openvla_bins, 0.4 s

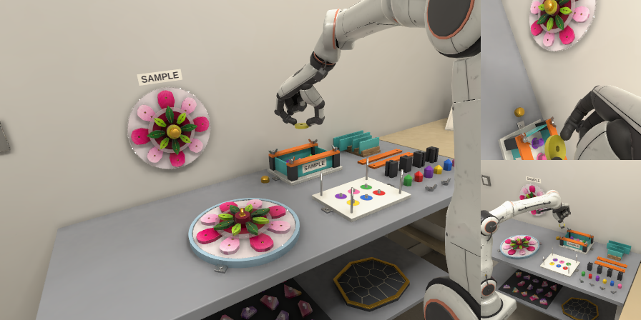R 188 -106 887, 29 76 57, -81 -13 58, 17, tips 25 39 155, 24 92 157, 9 64 89, -15 61 79, -32 59 73. Base. Camera 426, -11 -93 -34

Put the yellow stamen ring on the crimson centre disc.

73 164 73 128 128 128 4 128 128 128 128 128 128 128 128 128 128 128 128 128 128 128 128 128 128
